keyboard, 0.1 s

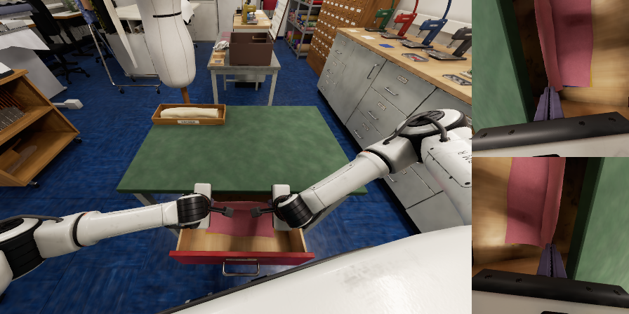R 139 586 271, 1 88 48, 2 -48 88, 2. L -100 585 275, 2 88 48, -2 48 -88, 2. Base. Head -14 49. Camera 1289, 0 75 66, 100 0 0

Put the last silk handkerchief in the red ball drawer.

R> f2 s1 x2 L> f2 s2 x2
